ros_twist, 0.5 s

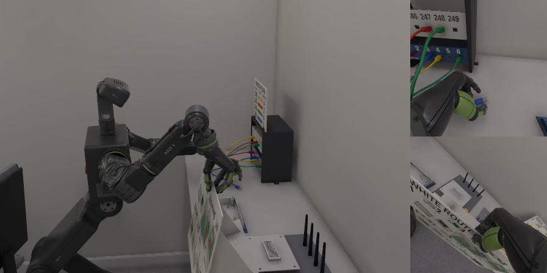R 322 -591 374, -27 1 -96, 96 0 -27, 0, tips 15 36 124, 21 49 125, 4 48 124, -12 46 120, -28 48 109. L 601 143 50, 16 -60 -78, -97 -25 -1, 18, tips 15 -24 124, 15 -70 126, 6 -44 74, -10 -40 66, -21 -39 60. Base. Camera 71 -1679 905, 20 93 -32, 98 -21 -2

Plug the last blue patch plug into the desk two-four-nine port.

right_twist: {linear: {x: 0.000, y: 0.000, z: 0.000}, angular: {x: 0.00, y: 0.00, z: 0.00}}
right_gripper: {position: 0.000}
right_thumb: {thumb_x: 0.000, thumb_y: 0.000, thumb_z: 0.000}
right_index: {index_x: 0.000, index_y: 0.000, index_z: 0.000}
right_middle: {middle_x: 0.000, middle_y: 0.000, middle_z: 0.000}
right_ring: {ring_x: 0.000, ring_y: 0.000, ring_z: 0.000}
right_little: {little_x: 0.000, little_y: 0.000, little_z: 0.000}
left_twist: {linear: {x: 0.006, y: 0.005, z: -0.022}, angular: {x: 0.01, y: 0.02, z: 0.00}}
left_gripper: {position: 0.018}
left_thumb: {thumb_x: 0.000, thumb_y: 0.000, thumb_z: 0.000}
left_index: {index_x: 0.000, index_y: 0.000, index_z: 0.000}
left_middle: {middle_x: 0.000, middle_y: 0.000, middle_z: 0.000}
left_ring: {ring_x: 0.000, ring_y: 0.000, ring_z: 0.000}
left_little: {little_x: 0.000, little_y: 0.000, little_z: 0.000}
cmd_vel: {linear: {x: 0.000, y: 0.000}, angular: {z: 0.000}}
